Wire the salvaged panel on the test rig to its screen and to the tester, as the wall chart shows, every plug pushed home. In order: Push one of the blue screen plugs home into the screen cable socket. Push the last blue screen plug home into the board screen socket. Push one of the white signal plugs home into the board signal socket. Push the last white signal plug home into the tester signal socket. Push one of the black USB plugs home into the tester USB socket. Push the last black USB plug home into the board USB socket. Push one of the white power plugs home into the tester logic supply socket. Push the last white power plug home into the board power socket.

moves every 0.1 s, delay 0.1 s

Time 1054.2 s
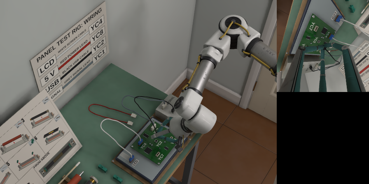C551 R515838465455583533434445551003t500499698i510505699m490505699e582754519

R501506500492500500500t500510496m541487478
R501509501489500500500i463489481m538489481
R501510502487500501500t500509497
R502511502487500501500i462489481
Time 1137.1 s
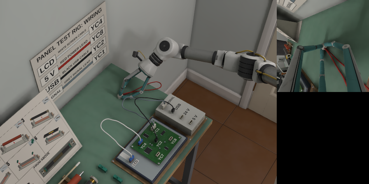C551 R479856532431564465556577530010t500494699i515504699m487503699e609800519

hold
R501505498
R500503498t500508497i491499497m510501497
R500501498t500511496i487496496m514499496
R499499498t500512496m514498496
R500498498i487496496
R500498498t500509497
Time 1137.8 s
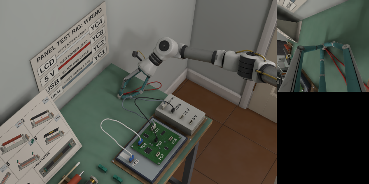C551 R478855532432564465557577530008t500497698i514504699m488504699e608800519

Ri487494495m515496495
hold
hold
R500497498t500512495i480490492m521492492
R500495498t500514494i478489491m523491490
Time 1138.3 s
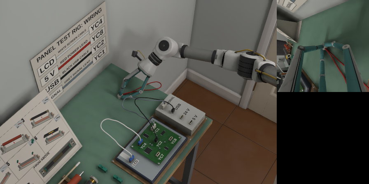C551 R478855532432564465557577530007t500498697i514504699m488504699e609800519

R500492498
R501489498
R501487499t500511496i477489490m523490490
R501487499
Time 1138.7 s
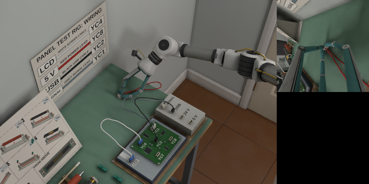C551 R478853532432564465557576530005t500500696i514504699m488505699e609799520

hold
hold
hold
hold
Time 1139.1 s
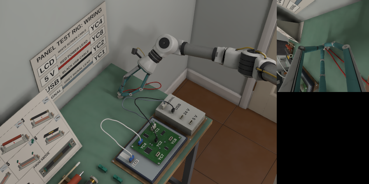C551 R478851532432564465557577530005t500500697i514504699m488505699e609798521

Ri476490490
hold
R501498498
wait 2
R500500499
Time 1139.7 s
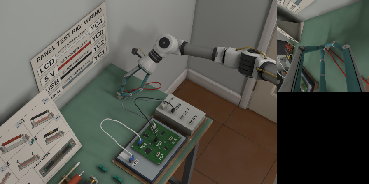C551 R478851532432564465557577530005t500500697i514505699m488505699e610798521

R500502499t500507498i479492492m521492492
R500504499t500506499i481494493m519493493
R501506498t500505498i482495493m517494493
R501506498t500504499i483495494m516495494
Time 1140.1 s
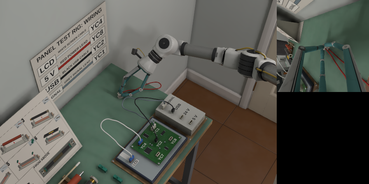C551 R478853532432564465557576530006t500499698i514505699m488505699e609798520

R501505498i484495494
Rt500503499m515495494
Ri485495495
Rm515496495
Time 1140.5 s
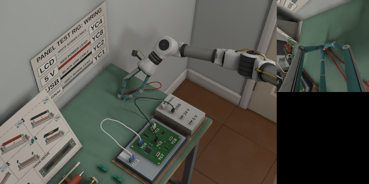C551 R478854532432564465557577530007t500499698i514505699m488505699e609799520

hold
hold
R500499498t500503499i485496495
R500500498
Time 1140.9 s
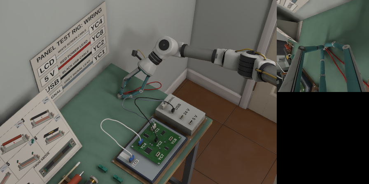C551 R478854532432564465557577530007t500499698i514506699m488505699e609799520

Rt500502499
R501499499
hold
Ri486496495
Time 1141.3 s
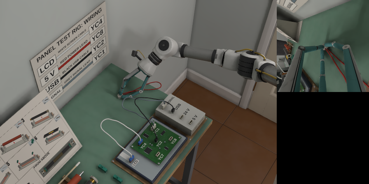C551 R478855532432564465557577530007t500499697i514506699m488505699e609799520

hold
hold
R500499498
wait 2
R501500499
hold
Rm515497495
hold
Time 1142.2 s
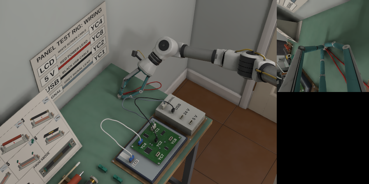C551 R478855532432564465557577530007t500498697i514506699m488505699e609799520

hold
R500499498
R500500498
hold
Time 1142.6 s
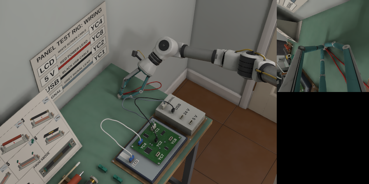C551 R478855532432564465557577530007t500499697i514506699m488505699e609799520

hold
Rt500502500i489497496m511497496
Rt500501500i496499499m504499499
Rt500499500i501500500m499500500
Rt500499500i501501500m499501500
Rt500498500i501501500m499501500
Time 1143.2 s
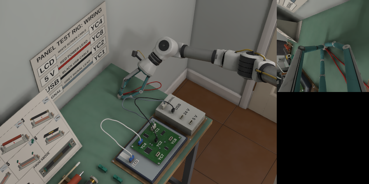C551 R478855532432564465557577530010t500497698i516506699m486505700e609800519

Rt500497500i502502500m498502500
Rt500497500
hold
Rt500499500i499500500m501500500
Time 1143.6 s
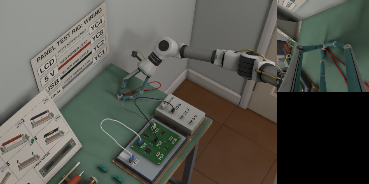C551 R478856532432564465557576530015t500494698i517508699m484507700e609800519

Rt500499500i498499500m502499500
Rt500500499i496498500
Rt500501500
Rt500501500i497498500
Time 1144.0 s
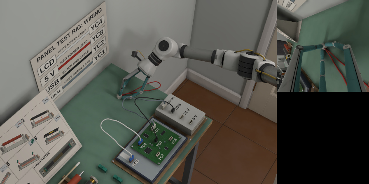C551 R478855532432564465557576530013t500494697i515506700m485506700e609800519

hold
Ri497498499
Rm502499499
hold
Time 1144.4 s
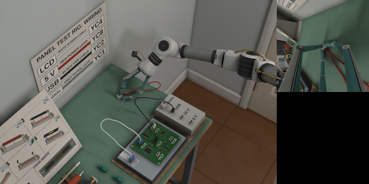C551 R478855532432564465557577530012t500494698i514505699m485506700e609800519

Ri497499499
Rm503500499
hold
Ri496499499
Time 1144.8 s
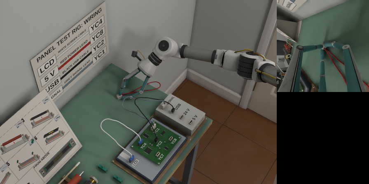C551 R478855532432564465557577530012t500494698i514505699m485506700e609800519

R501499499
Rm503499499
hold
R501499498i496498498
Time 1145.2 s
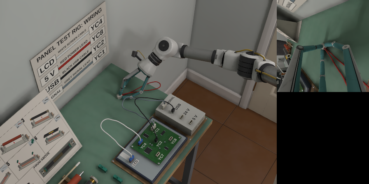C551 R478856532432564465557577530012t500494698i514505699m485506699e609800519

Rm504499499
hold
Ri495499499
hold
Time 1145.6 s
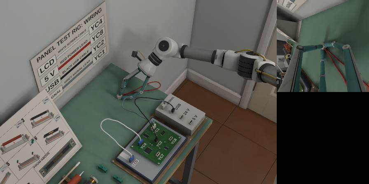C551 R478856532432564465557577530012t500494698i514505699m486506699e609800519

hold
R501499499
R501500499
Rm505499500
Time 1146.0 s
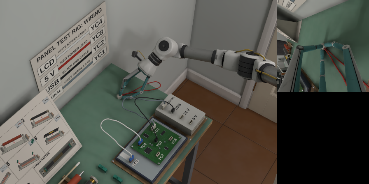C551 R478856532432564465557577530012t500494698i514505699m485506699e609800519

hold
Ri495499498m505500499
hold
Ri494499498
hold
Rt500502500
Ri494499499m505501499
hold
Rt500502499m506501498
hold
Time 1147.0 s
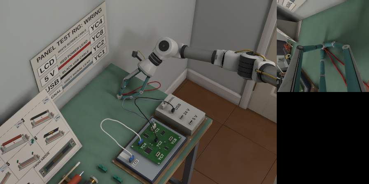C551 R478856532432564465557577530011t500494698i513505699m486505700e609800519

Rt500498499i496500498m504502498
Rt500489501i498503499m502504499
Rt500486501i498504499m502505499
Rt500489502i498505500m502506500
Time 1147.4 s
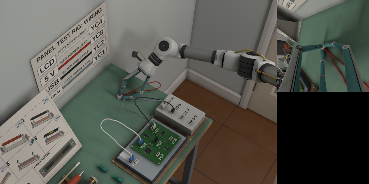C551 R478856532432564465557577530016t500487698i514506699m486507699e609800519

Rt500497501i499505500m501504500
Ri499505500
Ri500505500m500502500
Rm499502500
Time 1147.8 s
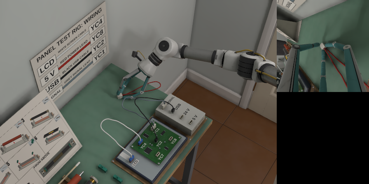C551 R478856532432564465557577530023t500481699i514510699m486510699e609800519

Ri500502500m499501500
Ri501502501m498501501
hold
Rm498501501
Ri502501501m498501501
hold
Ri503501501m497501501
Rm497501501
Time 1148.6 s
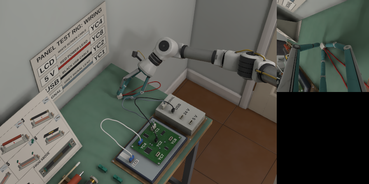C551 R478856532432564465557577530025t500481699i516510699m484509700e609800519

Ri503501501
Rm498501501
hold
hold
Ri502501501
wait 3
R500497498t500498500i503503500m497502500
R500496498
Ri503503500m497503500
Ri502502500m499501500
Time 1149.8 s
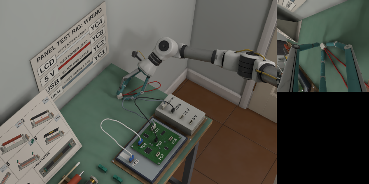C551 R478856532432564465557576530031t500479699i519511700m481511700e609800519

Ri501501500m501499500
Ri499499500
hold
Ri498499500
Ri499499500
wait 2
R501498498500503500500
R501497497500507500500
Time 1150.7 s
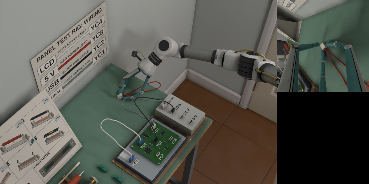C551 R478855532432564465557577530029t500479699i518510700m482510700e609800520

R501497495500513500500
R501496494500518500500
R501496494500518500500
R500496494499516500500
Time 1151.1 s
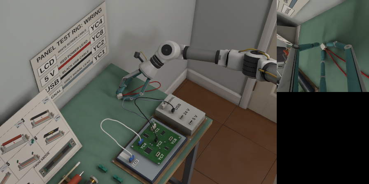C551 R478855532427565476561576520029t500479699i518510700m482510700e616800522

R499498495
hold
R499499497500502500500
hold
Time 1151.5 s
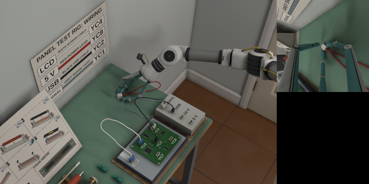C551 R477855531426564482563576514029t500479699i518510700m482510700e618799522

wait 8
R500499499
hold
hold
hold
hold
Rt500505500i495497500m505497500
hold
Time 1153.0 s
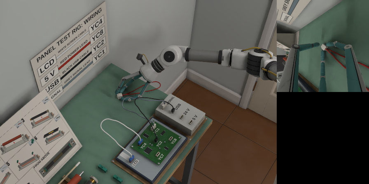C551 R477855531426564482563576514029t500479699i518510700m482510700e618799522

Rt500505500i495497500m505497500
Rt500505500i495497500m505497500
Rt500505500i499500499m501500499
Rt500505500
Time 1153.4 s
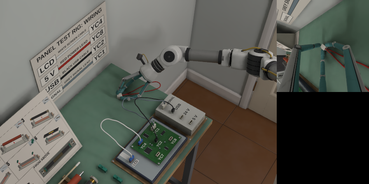C551 R477855531426564482563576514017t500487699i514507700m486507700e618799522

Rt500505500i500501499m500501499
Rt500505500
Rt500505500
Rt500505500
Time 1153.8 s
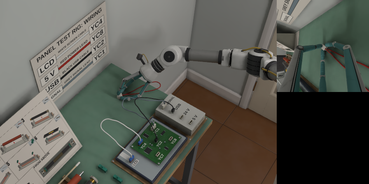C551 R477855531426564482563576514014t500493699i515508699m485508699e618799522

Rt500501499i496499499m504499499
Rt500504497i491495497m509496497
Rt500504498m509495497
Ri491495497m509495497
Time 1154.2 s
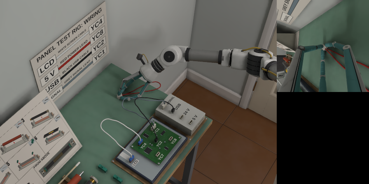C551 R477855531426564482563576514010t500497698i514507699m486507699e618799522

Ri491497497m509496497
Rt500503499m509497497
hold
hold
hold
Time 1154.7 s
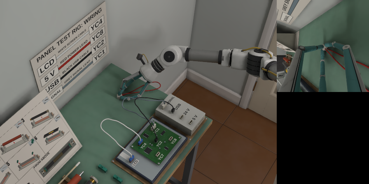C551 R477855531426564482563576514009t500497698i513506699m486506699e618799522

hold
R500497499t500505498i488496496m512496496
R500495499t500506498i487496496m513496496
R500493499
R501491498i487495496m513495496
R501489498t500504498
R501488498
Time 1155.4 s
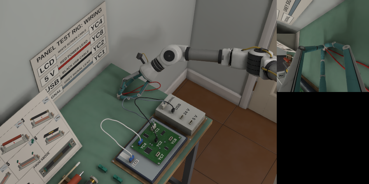C551 R477853531426564482563576514008t500499698i513507699m487507699e618798523

R500489498
R500492499
Rm514496496
hold
